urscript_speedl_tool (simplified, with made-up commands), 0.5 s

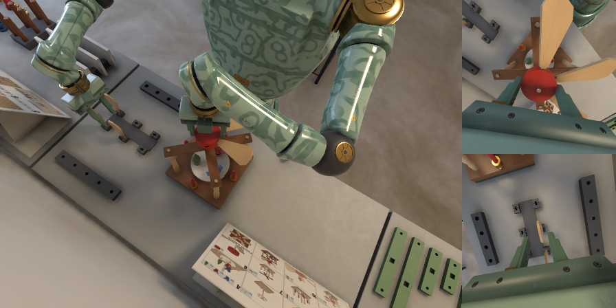R -357 687 419, 24 96 -14, -55 1 -84, 36. L -34 574 310, -1 100 1, 100 1 -5, 67. Base. Camera 832, 4 92 40, 100 -5 0

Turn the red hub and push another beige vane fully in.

right: speedl(in_tool([0.000, 0.001, 0.005, 0.00, 0.00, 0.00]), a=5)
right: rq_move(171)
left: speedl(in_tool([0.000, 0.000, 0.000, 0.00, 0.00, 0.00]), a=5)
left: rq_move(123)
set_base([0.000, 0.000, 0.000])
